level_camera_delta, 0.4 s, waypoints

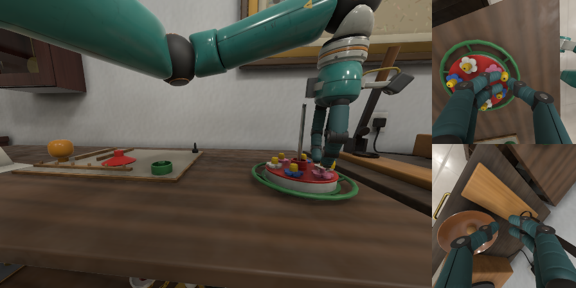R 520 -15 294, -13 92 38, -53 -39 75, 15, tips 0 -17 145, 12 16 147, -12 16 147. L 194 65 247, -2 100 0, -43 -1 -90, 6, tips 0 12 146, 12 -13 147, -12 -9 146. Base. Head 31 10. Camera 145, 0 17 99, 100 0 0

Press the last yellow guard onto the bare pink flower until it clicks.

R500500500500500500499t500500500i500500500m500500500 L504501522500535499494t500491497i500509497m500504498 B500500500 E499500
